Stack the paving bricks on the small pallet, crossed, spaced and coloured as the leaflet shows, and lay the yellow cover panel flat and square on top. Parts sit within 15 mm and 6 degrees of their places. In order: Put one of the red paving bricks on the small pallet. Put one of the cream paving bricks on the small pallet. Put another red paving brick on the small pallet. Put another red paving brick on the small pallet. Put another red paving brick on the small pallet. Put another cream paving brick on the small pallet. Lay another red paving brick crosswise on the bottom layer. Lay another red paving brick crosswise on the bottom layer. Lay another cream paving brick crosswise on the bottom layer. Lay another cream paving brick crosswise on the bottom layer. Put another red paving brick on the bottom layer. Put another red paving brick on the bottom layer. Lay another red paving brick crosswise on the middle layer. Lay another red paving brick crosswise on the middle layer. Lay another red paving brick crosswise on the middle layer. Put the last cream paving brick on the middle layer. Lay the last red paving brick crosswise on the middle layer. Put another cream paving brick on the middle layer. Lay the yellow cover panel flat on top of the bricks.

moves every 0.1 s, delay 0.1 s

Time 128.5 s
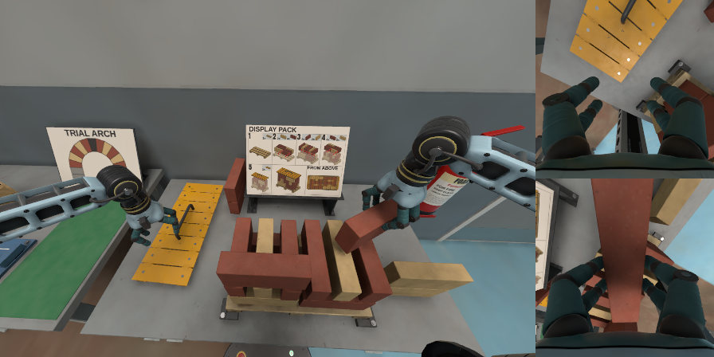C545 R573597315500600500541500409043t518470630i519529631m481529631r481470631e625552260 L417628320500600500587500549066t518541631i519459631m481459631r481541631e379552256

R465498479500524500500e496497514
R466498480500523500500e494498517
R469500482500522500500e493500518
R473502485500519500500e493500517
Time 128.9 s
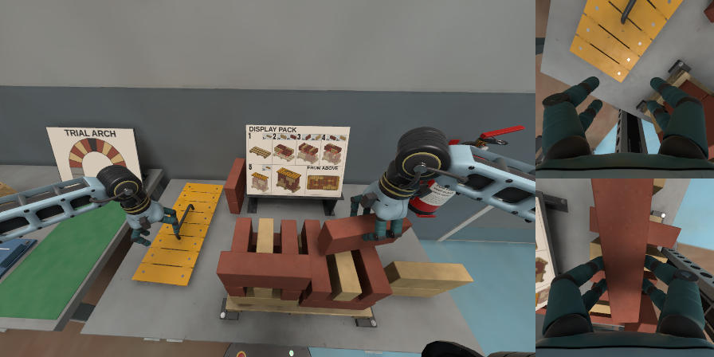C545 R562599309500600500514500401043t518470630i519529631m481529631r481470631e624551263 L418628320500600500587500549066t518541631i519459631m481459631r481541631e379552256

R479506489500514501500e494500513
R485509492500509501500e496502510
R491510495500505500500e498503506
R496509496e498503504
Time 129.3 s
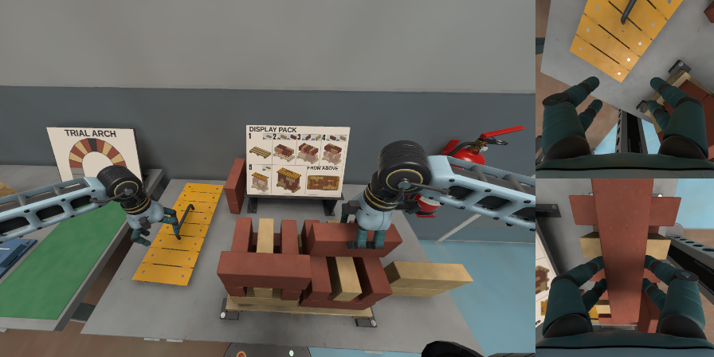C545 R555604306500600500497500400043t518470630i519529631m481529631r481470631e622552268 L418628320500600500587500549066t518541631i519459631m481459631r481541631e379552256

R499503498e499501502
R499498498e500499501
Re500499501
hold
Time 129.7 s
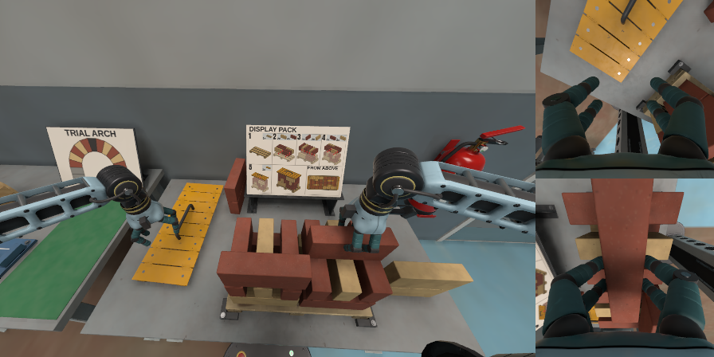C545 R555606306500600500497500400043t518470630i519529631m481529631r481470631e622553269 L418628320500600500587500549066t518541631i519459631m481459631r481541631e379552257

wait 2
R499501498t500517496i500475492m500475492r500525492
R499500498t500499500i500499500m500501500r500500501
R499499498t500498500i500502500m500502500r500498500
R499497499500500500500t500496500i500504500m500504500r500496500
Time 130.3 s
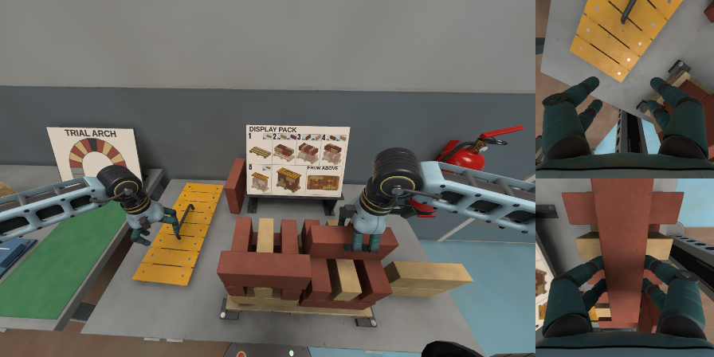C545 R555606306500600500497500400045t518469630i519529631m481530631r481469631e622553269 L418628320500600500587500549066t518541631i519459631m481459631r481541631e379552257

R500488499t500491500i500511500m500511500r500492500
R501477500t500490501i500511500m500511500r500491500
R505472504t500495501i500508500m500507500r500494500
R509472512500499500500i500503500
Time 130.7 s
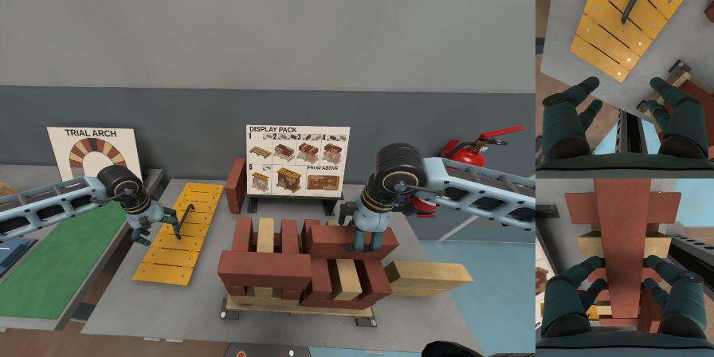C545 R555601306500600500497500400065t518458631i519539631m481540631r481460631e622551269 L418628320500600500587500549066t518541631i519459631m481459631r481541631e379552257

R516479526500493500500 L500499499
R521485539500487500500
R525493550500481500500
R526500555500479500500e491498516
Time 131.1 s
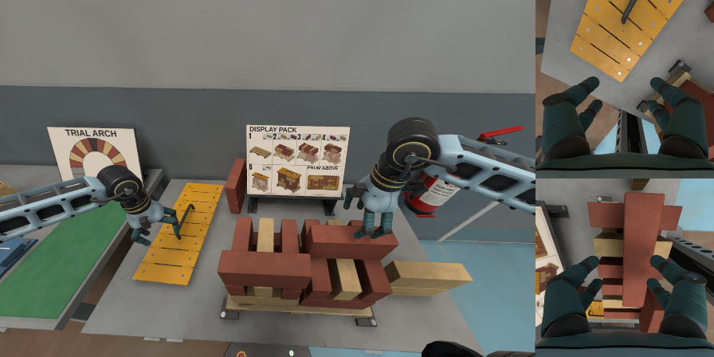C545 R560595314500600500503500400066t518459631i519541631m481541631r481459631e622550270 L418628320500600500587500549066t518541631i519459631m481459631r481541631e379552257

R525511556501479500500
R525521553502480499500
R526532548502481499500
R528539543502481499500
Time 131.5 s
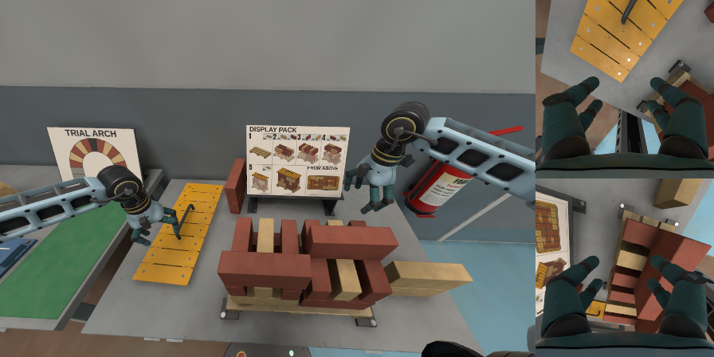C545 R568597332499600499527499404066t518459631i519541631m481541631r481459631e619551276 L418628320500600500587500549066t518541631i519459631m481459631r481541631e379552257

R530543538502482499500
R533546534502483499500
R536547529502486500500
R538548524502488500500
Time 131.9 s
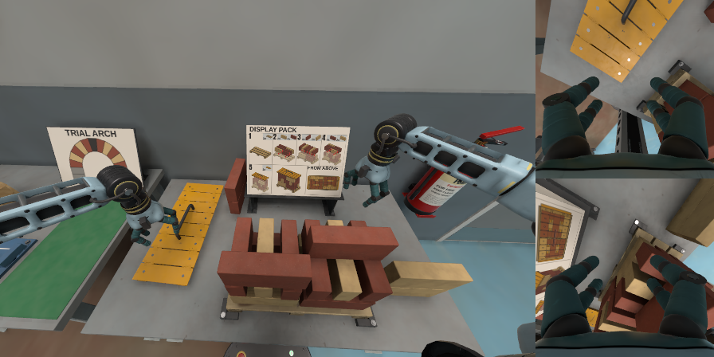C545 R577611347500600499547499412066t518459631i519541631m481541631r481459631e616555280 L418628320500600500587500549066t518541631i519459631m481459631r481541631e379552257

R535548516
R530547510501496499500
R520541505
R511533502
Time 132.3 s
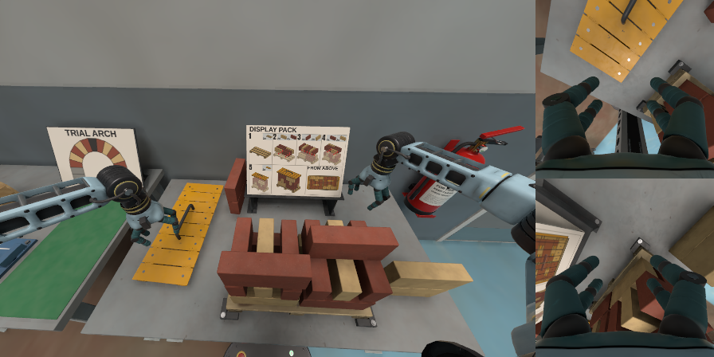C545 R590629354499600499556500417066t518459631i519541631m481541631r481459631e613561283 L418628320500600500587500549066t518541631i519459631m481459631r481541631e379552257

R505521500
R502510499
hold
hold
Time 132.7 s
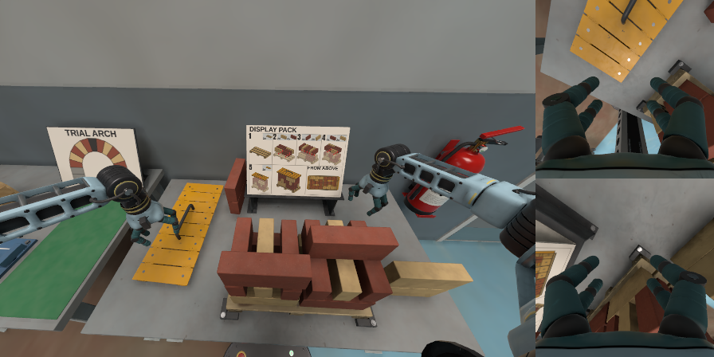C545 R592636355500600499556500417066t518459631i519541631m481541631r481459631e612562283 L418628320500600500587500549066t518541631i519459631m481459631r481541631e379552257

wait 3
R500500499
hold
hold
B501501497
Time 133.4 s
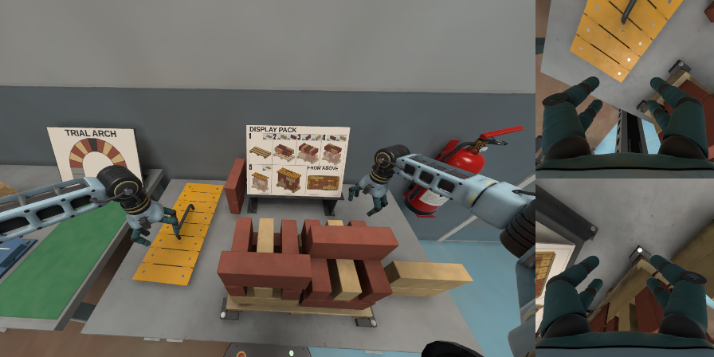C545 R592636355500600500556500417066t518459631i519541631m481541631r481459631e613563283 L418628320500600500587500549066t518541631i519459631m481459631r481541631e379552257

B502505488
B504510475
B507515462
B509520450
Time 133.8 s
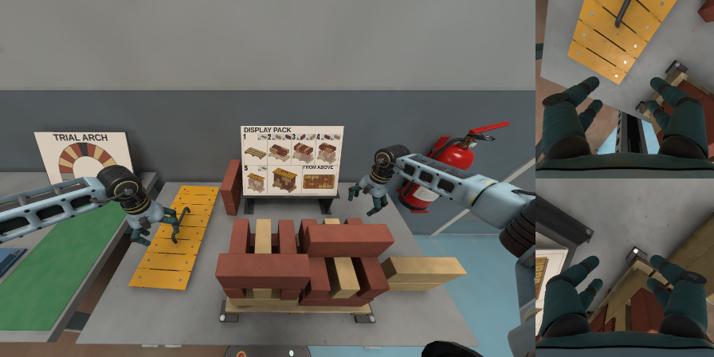C545 R592636355500600500556500417066t518459631i519541631m481541631r481459631e612563283 L417628320500600500587500549066t518541631i519459631m481459631r481541631e379552257

R499499500 B511524440
B513527433
B514528427
B514529424
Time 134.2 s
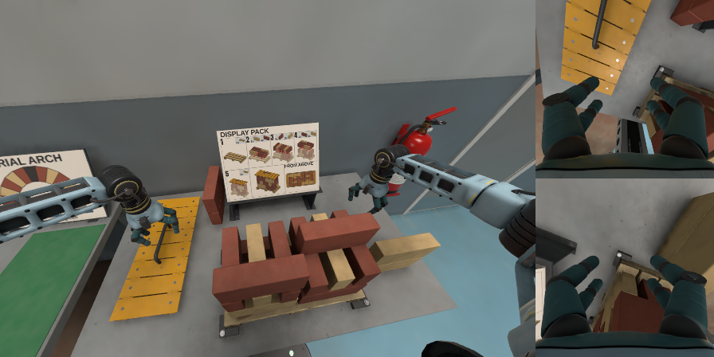C545 R592636355500600500556500417066t518459631i519541631m481541631r481459631e613563283 L418628320500600500587500549066t518541631i519459631m481459631r481541631e380552257

B514530424
B514529427
B514527431
B512524438
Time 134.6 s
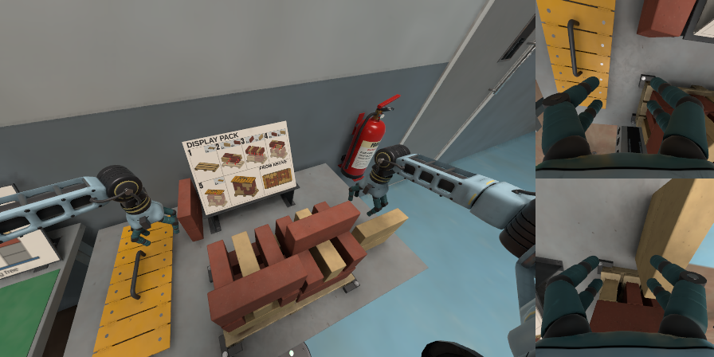C545 R592636355500600500556500417066t518459631i519541631m481541631r481459631e612563285 L418628320500600500587500549066t518541631i519459631m481459631r481541631e380552253

B510521447
B507516459
B505511471
B503506484
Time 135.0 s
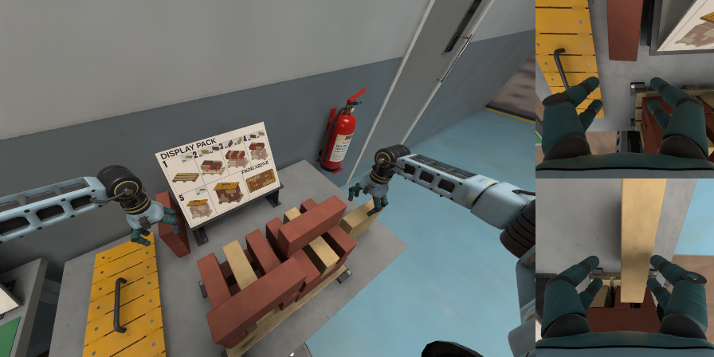C545 R592636355500600500556500417066t518459631i519541631m481541631r481459631e613562282 L418628320500600500587500549066t518541631i519459631m481459631r481541631e380552257

hold
hold
hold
hold
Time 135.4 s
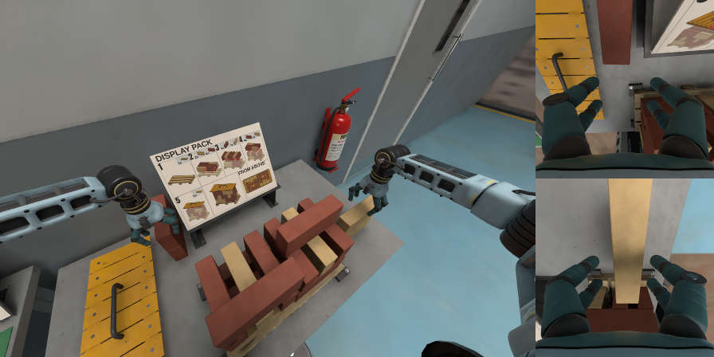C545 R592636355500600500556500417066t518459631i519541631m481541631r481459631e612563283 L418628320500600500587500549066t518541631i519459631m481459631r481541631e379552257

hold
L498488501
L496475504501500499500
L489463513504500494500
L481459521507500488500
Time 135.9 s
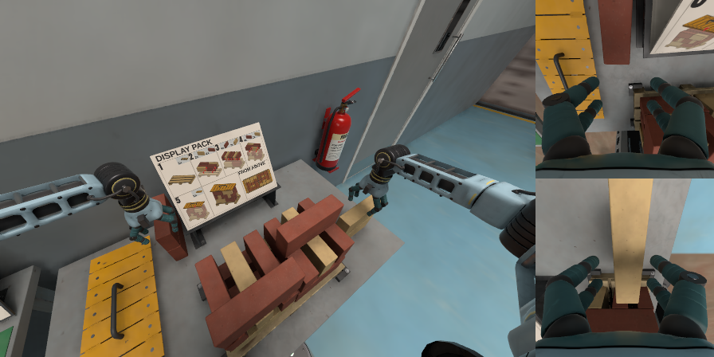C545 R592636355500600500556500417066t518459631i519541631m481541631r481459631e613563283 L417625321500600500587500549066t518541631i519459631m481459631r481541631e379551256

L474457529509500483500
L470459534511501480500
L469463536511501480500
L470469536510500482500
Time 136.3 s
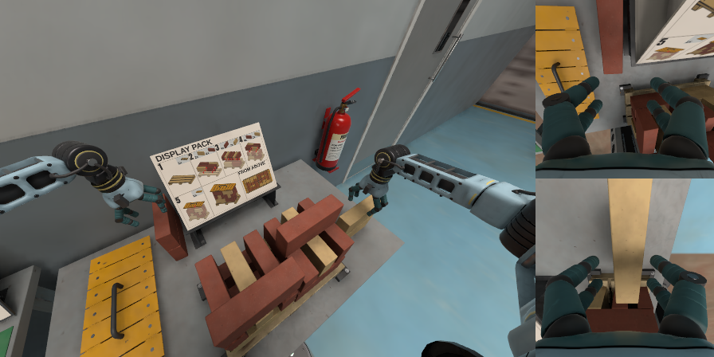C545 R592636355500600500556500417066t518459631i519541631m481541631r481459631e612563283 L410611330517598509586481547066t518541631i519459631m481459631r481541631e377550252

L474478531507500488500
L480489525
L488507516
L494525508
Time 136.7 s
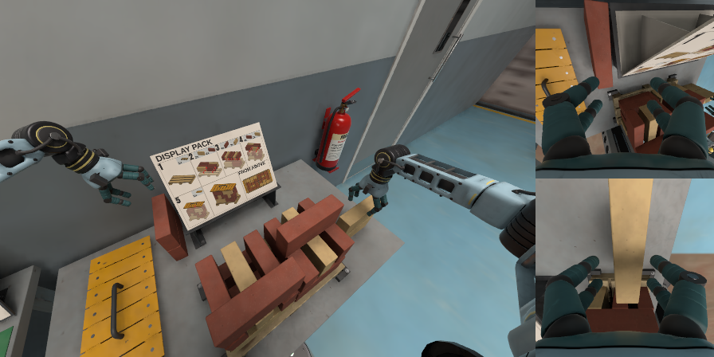C545 R592636355500600500556500417066t518459631i519541631m481541631r481459631e613563283 L401603342534593517581462544066t518541631i519459631m481459631r481541631e379550256

L498543502
L500555499e502512507
L500560498e504513509
L500558498e505513510
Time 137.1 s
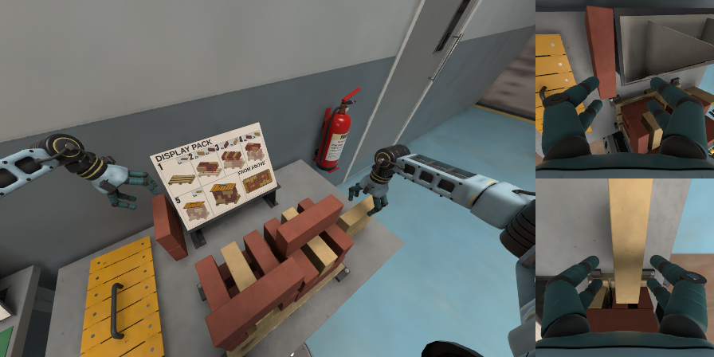C545 R592636355500600500556500417066t518459631i519541631m481541631r481459631e613563283 L400617343534593517581462544066t518541631i519459631m481459631r481541631e380553259

L500549498
L501538498
L501523498
hold
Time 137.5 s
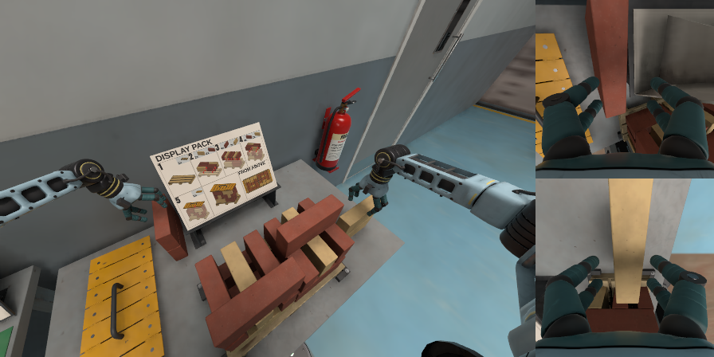C545 R592636355500600500556500417066t518459631i519541631m481541631r481459631e613562283 L400633343533593517581462544066t518541631i519459631m481459631r481541631e381557261

hold
hold
hold
L500516499
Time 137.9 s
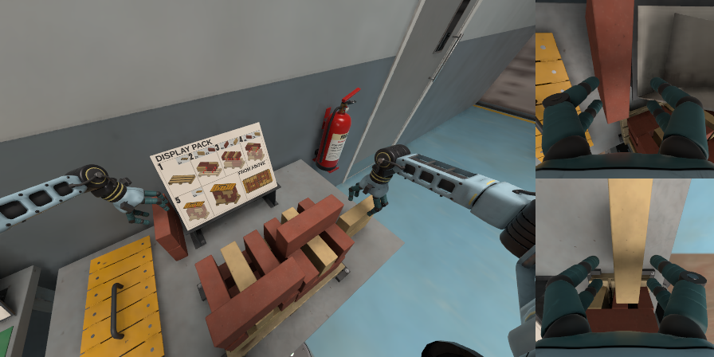C545 R592636355500600500556500417066t518459631i519541631m481541631r481459631e613562283 L400635343533593518581463544066t518541631i519459631m481459631r481541631e381557261

L500531499
L500536499
L500529499
L500520498
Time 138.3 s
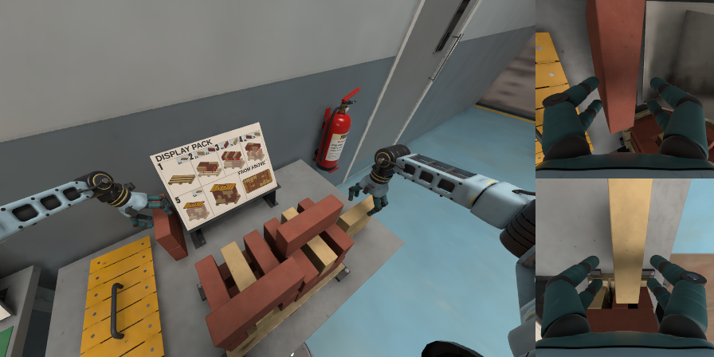C545 R592636355500600500556500417066t518459631i519541631m481541631r481459631e613562283 L400644343533593517581462544066t518541631i519459631m481459631r481541631e383561264

L500512498
L500507498
hold
hold
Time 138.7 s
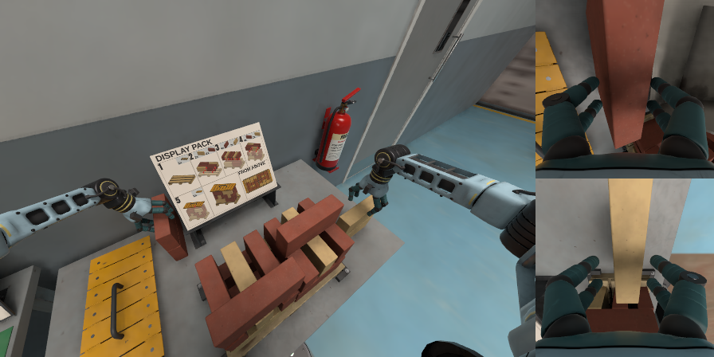C545 R592636355500600500556500417066t518459631i519541631m481541631r481459631e613562283 L400648343533593518581462544066t518541631i519459631m481459631r481541631e384563264

hold
hold
L500500499t500489500i500512500m500512500r500488500
hold
L500501499t500488500i500512500m500512500r500488500
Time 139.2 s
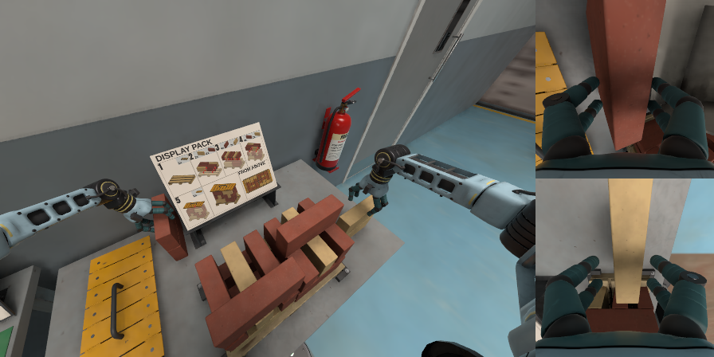C545 R592636355500600500556500417066t518459631i519541631m481541631r481459631e613562283 L400649343533593518581462544056t518536632i519464631m481464631r481537631e384563265

Lt500495499i500507499m500507499r500493499
Lt500483495i500526493m500526493r500474493
Lt500471490i500543482m500543482r500458483
Lt500468488i500547478m500547477r500454478
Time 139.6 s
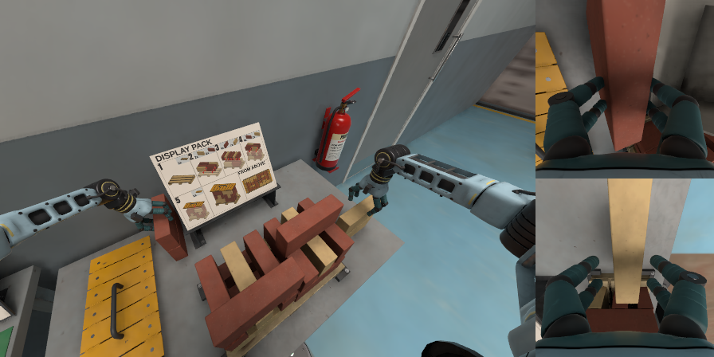C545 R592636355500600500556500417066t518459631i519541631m481541631r481459631e612563283 L399649343533593517582463544049t518532631i519467631m481467631r481533631e384563265

L500498499r500455479
L501488499
L501474499i500547478r500457480
L501454499t500471490i500547477m500547477
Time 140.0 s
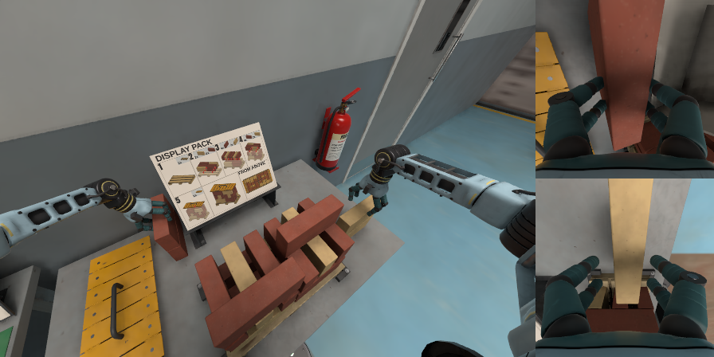C545 R592636355500600500556500417066t518459631i519541631m481541631r481459631e613562282 L400648343532593517582464545047t518530630i519467631m481467631r481530631e384563264

L502436499
L502425498
L501415497502500500500i500546478m500546478r500459480
L501420497e496479490
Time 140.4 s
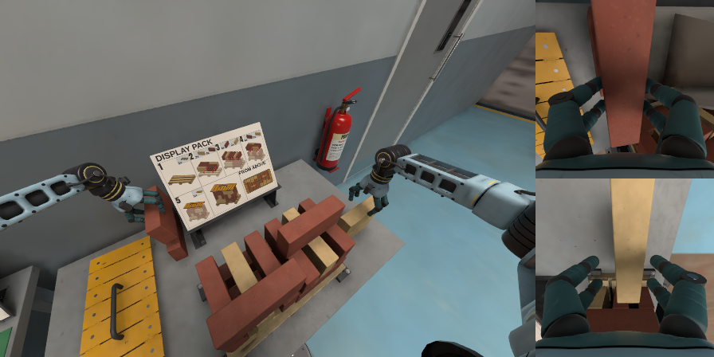C545 R592636354500600500556500417066t518459631i519541631m481541631r481459631e614562282 L400630342533593517581463545044t518528630i519468631m481468631r481528630e382557259

L500430494502501500500e495483490
L502446483502504500500e494487485
L503457469502508500500e491492476
L506467453501513500500e489497465
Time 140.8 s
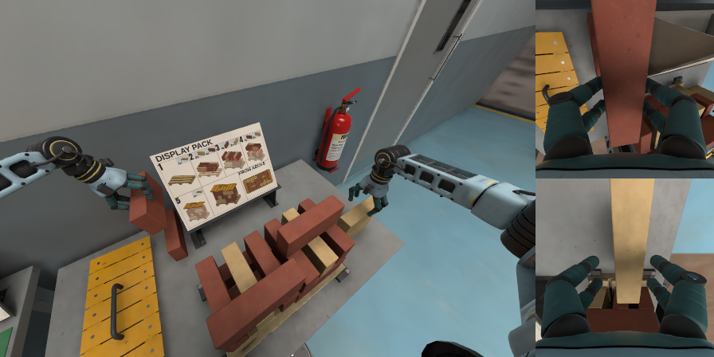C545 R592636354500600499556499417066t518459631i519541631m481541631r481459631e614562281 L400610337533593516583463542044t518528630i519467631m481468631r481528630e378551251

L509475441501517499500e489501458
L513481435501520499500
L517484434501522499500
L521486436501523500500
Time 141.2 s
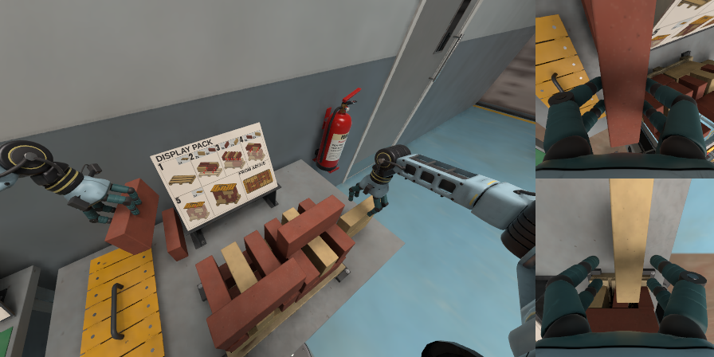C545 R593636354500600500556500417066t518459631i519541631m481541631r481459631e614562282 L404605318536593509590463523044t518528630i519467631m481468631r481528630e375552236

L525487439501524500500
L530488443501524499500
L533489447500524499500e503506475
L537489453500524499500e502506483
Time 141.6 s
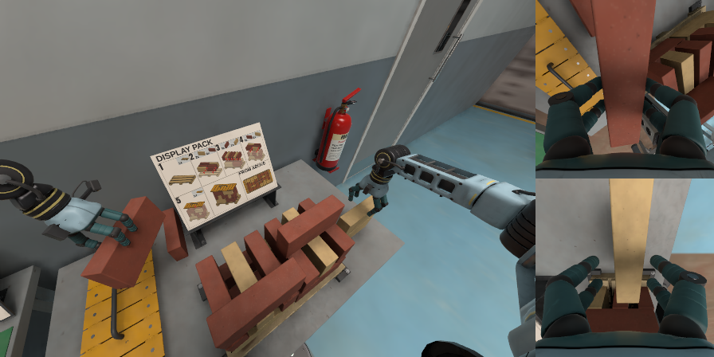C545 R592636354500600500556500417066t518459631i519541631m481541631r481459631e613562282 L411603301537593501593463501044t518528630i519467631m481468631r481528630e375554226

L541490459500524499500
L545490465500524499500
L549491470500525499500
L553491476500525499500
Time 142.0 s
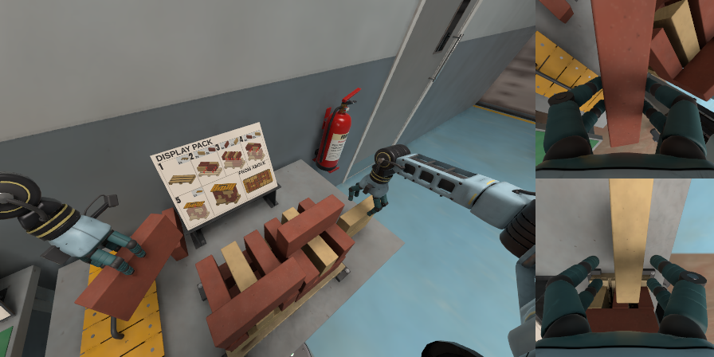C545 R592636355500600500556500417066t518459631i519541631m481541631r481459631e613562283 L427602286535593488589464473044t518528630i519467631m481468631r481528630e375554223

L557492481501524499500
L562492488501524498500
L565492493501524498500
L568493499500524498500e517483580
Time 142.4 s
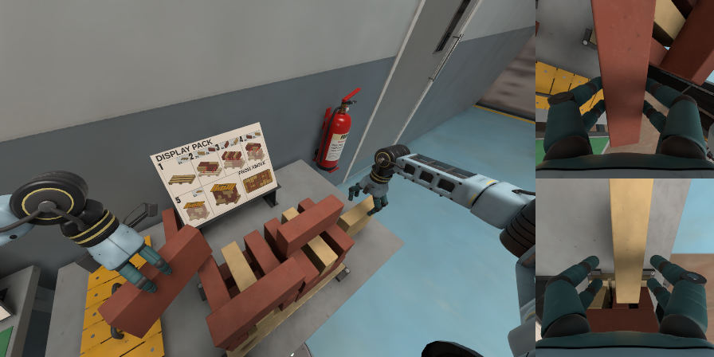C545 R592636355500600500556500417066t518459631i519541631m481541631r481459631e613562283 L444602282531593480580464452044t518528630i519467631m481468631r481528630e375552233

L569494503500523499500e529481586
L569495508500521498500e539482584
L567496510501519498500e547485576
L560499511501517498500e546492563
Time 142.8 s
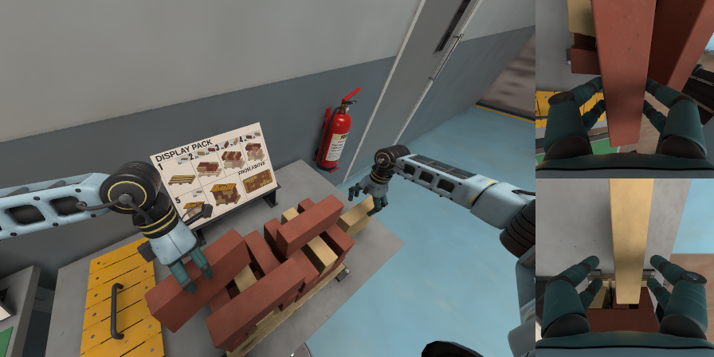C545 R592636354500600500556500417066t518459631i519541631m481541631r481459631e613562282 L469602284523593471562463431044t518528630i519467631m481468631r481528630e386546268

L549503510501514498500e544497549
L534508508501509498500e532502532
L519511505501505498500e520505518
L508512502e509507508
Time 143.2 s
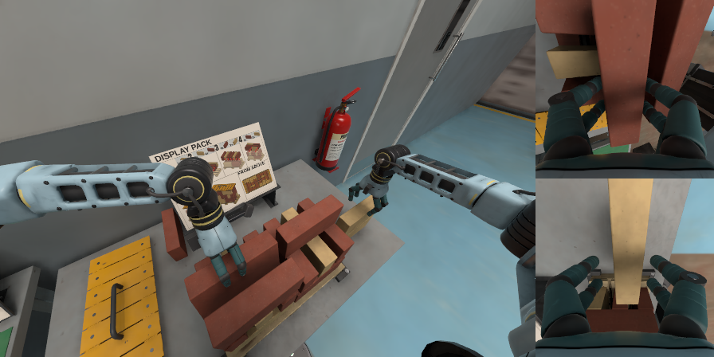C545 R592636354500600500556500417066t518459631i519541631m481541631r481459631e612562282 L481606286519593468553463424044t518528630i519467631m481468631r481528630e396545280

L502510500e502503502
hold
hold
Lt501472490i500544480m500544480r500458479
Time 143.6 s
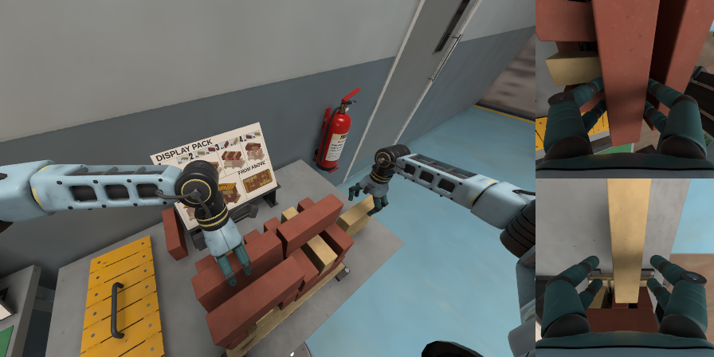C545 R592636355500600500556500417066t518459631i519541631m481541631r481459631e612562284 L483607288520593470552464423044t518529630i519469630m481469631r481529631e399545284

Li500544479m500544479
hold
hold
L501498499505500503500
L502490499510500506500
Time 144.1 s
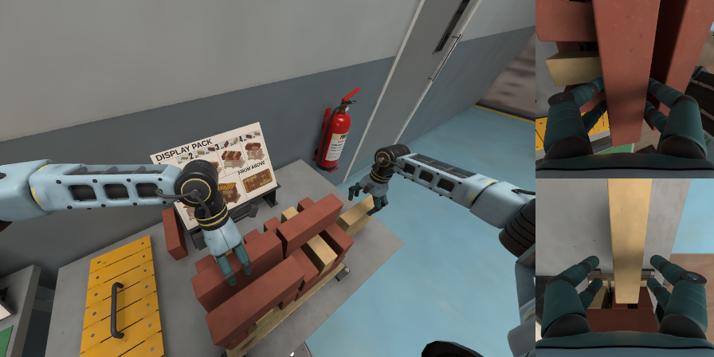C545 R592636355500600500556500417066t518459631i519541631m481541631r481459631e612563284 L483607288520593470552464423044t519529630i519469630m481470630r481530630e399545284

L502485498513500508500
L501481499512500508500
L501485496508500505500
L500492496505501502500
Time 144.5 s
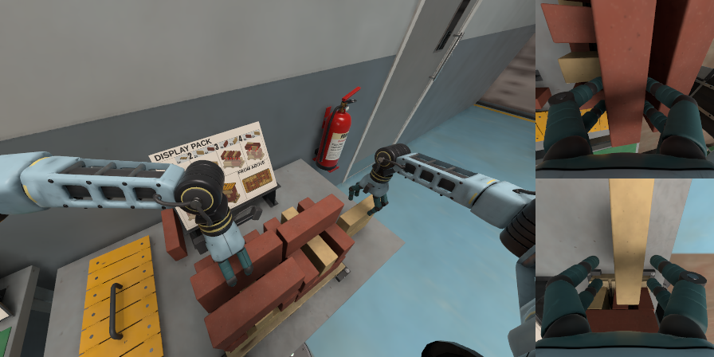C545 R592636354500600499556500417066t518459631i519541631m481541631r481459631e612562282 L483604287511598482555479419044t519528630i519468631m481469631r481529630e402539283

L500497496
hold
hold
hold
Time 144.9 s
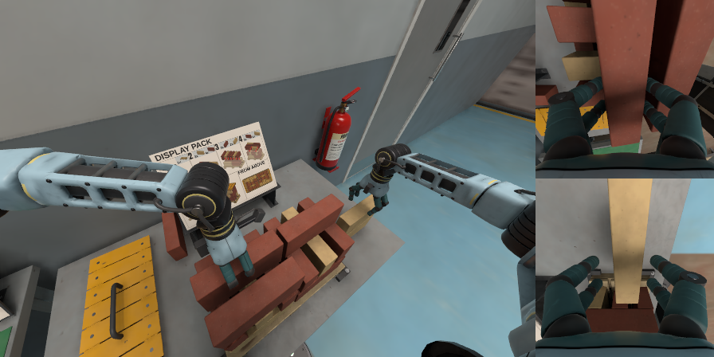C545 R592635355500600500556500417066t518459631i519541631m481541631r481459631e613562282 L483605287510598484554482418044t519528630i519468631m481469631r481529630e403539285

hold
hold
L499498498
L499501499
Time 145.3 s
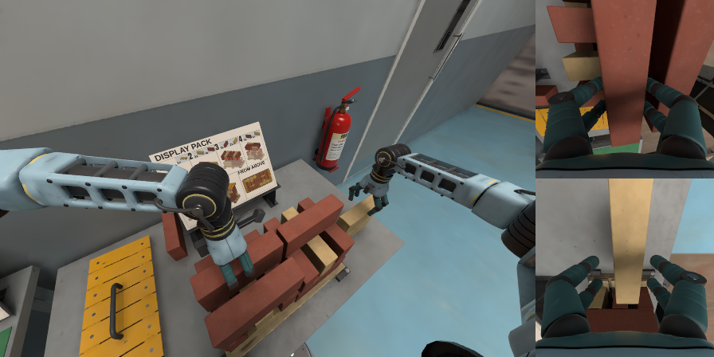C545 R592635354500600500556500417066t518459631i519541631m481541631r481459631e613562282 L483605287510598484554482418044t519528630i519468631m481469631r481529630e403539284

L499504499
L499502499
hold
L500498499
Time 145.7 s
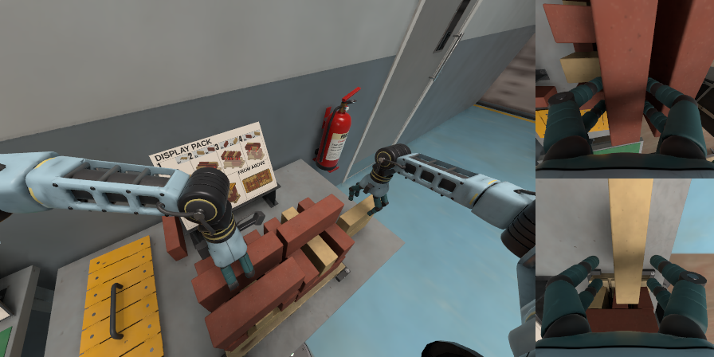C545 R592636355500600500556500417066t518459631i519541631m481541631r481459631e613562282 L483607287510598485554482418044t519528630i519468631m481469631r481529630e403540285

hold
hold
R503506499500501500500t500498500i500502500m500502500r500498500
R507514498
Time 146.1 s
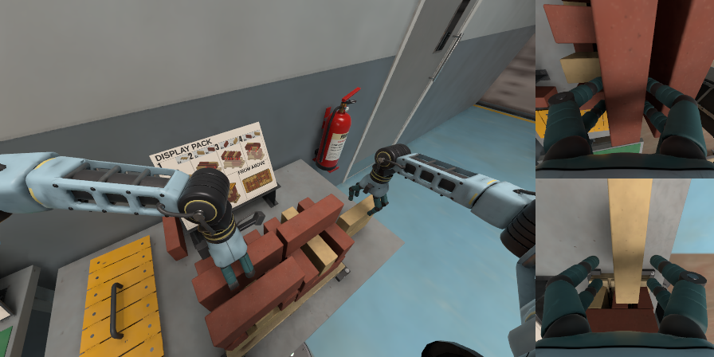C545 R592636355500600500556500417067t518459631i519541631m481541631r481459631e612562283 L483607287510598485554482418044t519528630i519468631m481469631r481529630e403540285

R507519498m500502500
R504519498
R501515499
R500511499
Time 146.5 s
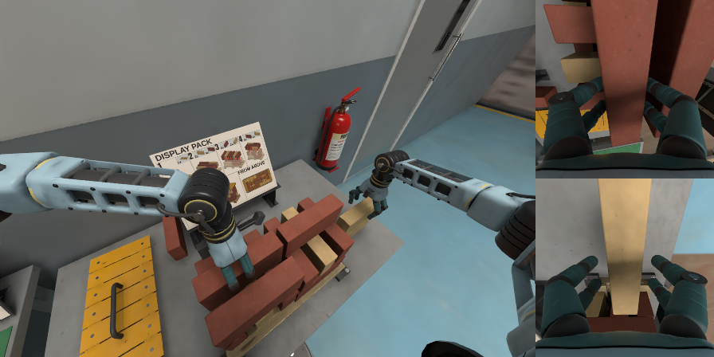C545 R594642355500600499556500417069t518457631i519543631m481542631r481457631e612565283 L483607287510598485554482418044t519528630i519468631m481469631r481529630e403540285

R500507499
hold
hold
hold
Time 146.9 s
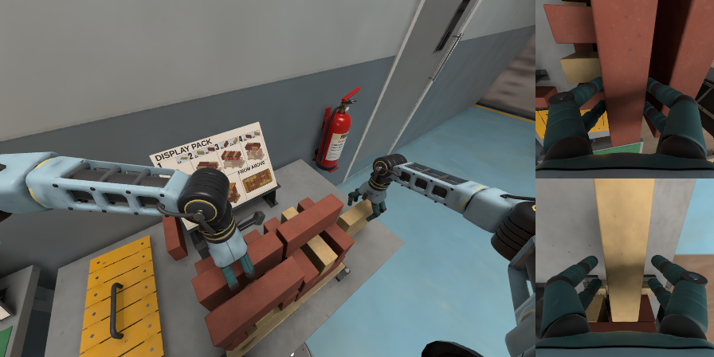C545 R594644355500600500556500417069t518457631i519543631m481543631r481457631e611565284 L483607287510598485554482418044t519528630i519468631m481469631r481529630e403540285

hold
Rt500511500i500488500m500488500r500512500 L500502499t500486496i500525493m500525493r500477493
R500500499 L500501499t500499500i500499500m500499500r500499500
Rt500511500i500488500m500488500r500512500 L499500499t500502500i500498500m500498500r500502500
Rt500508500i500493500m500493500r500508500 L499498500499500500500t500503500i500496500m500496500r500503500
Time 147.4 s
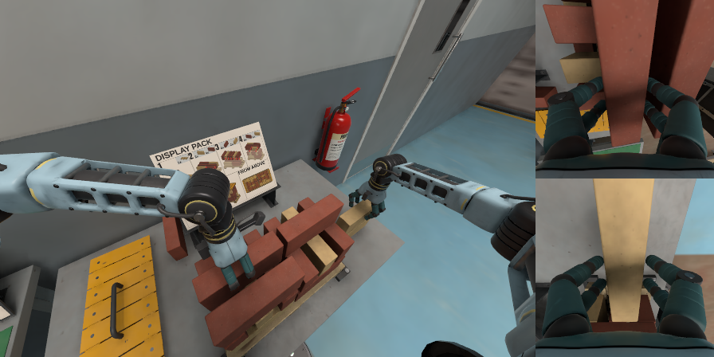C545 R594645355500600500556500417049t518467631i519532631m481532631r481467631e611566284 L483607287510598485554482418048t519531630i519466631m481467631r481531631e403540286

R499500499t500510498i500486497m500486497r500514497 L499495500t500508500i500493500m500493500r500508500
R499500499501500499500t500521493i500468489m500469489r500531489 L499490499t500509500r500508500
Rt500531487i500454477m500454477r500545477 L499485498t500507500i500497500m500496500
R499497499i500454476m500454476r500545477 L499480498t500502501m500499500r500502500
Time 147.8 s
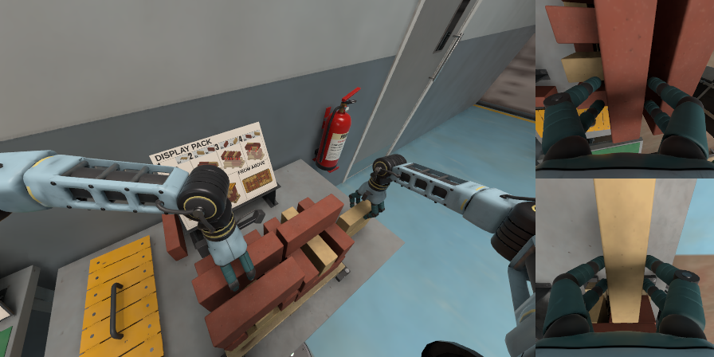C545 R594645355500600500556500417043t518471630i519530631m481530631r481471631e611566283 L483605287510598485554482418063t519540630i519461631m481461631r481539631e403539285

R499487499r500544478 L498476499500499500500
R498473499m500455477 L495472501501498500500
R495454502 L486473505502494501500
R488436506 L475476508503489502500
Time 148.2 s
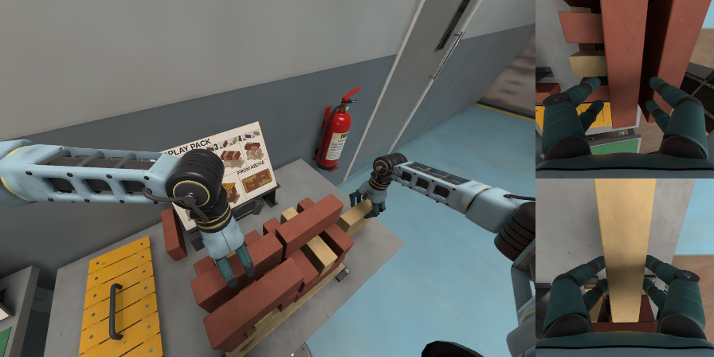C545 R593640354500600500556500417043t518471630i519530631m481530631r481471631e611564281 L481596287510598486556483419063t519539631i519461631m481461631r481539631e399536281

R479429510 L461481512503484503500e475493476
R472421515 L452487516504480504500e471497471
R465426520 L446492517504478505500e469501467
R461432522 L443495516504477505500e470506464
